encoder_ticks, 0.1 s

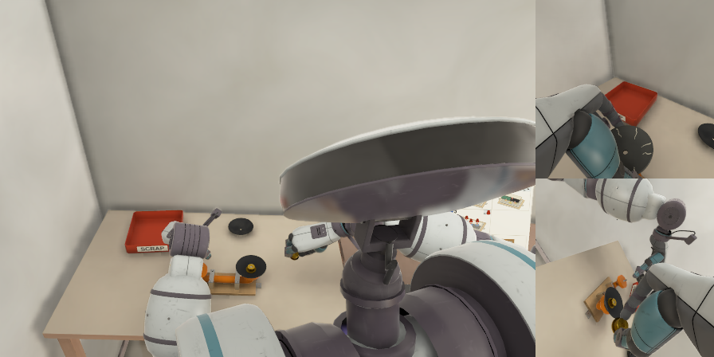R joints 51 62 -43 132 62 -46 -32, 567 -139 175, 49 6 -87, 13 98 14, 7, tips 22 39 153, 24 76 155, 9 56 79. L joints 37 12 -15 121 -1 -91 64, 704 138 151, 29 -37 -88, -79 -61 -1, 53, tips 21 -4 154, 22 -100 154, 9 -56 79. Torso joints 491. Base. Camera -144 243 980, 77 -30 -57, -34 -94 4
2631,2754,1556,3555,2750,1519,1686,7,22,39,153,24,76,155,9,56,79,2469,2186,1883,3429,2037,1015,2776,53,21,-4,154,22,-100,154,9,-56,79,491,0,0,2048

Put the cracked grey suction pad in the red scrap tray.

2631,2754,1556,3555,2750,1519,1686,0,23,51,150,25,66,152,9,56,79,2526,2190,1903,3374,2075,1018,2747,38,22,-14,154,22,-91,154,9,-55,79,491,0,0,2048
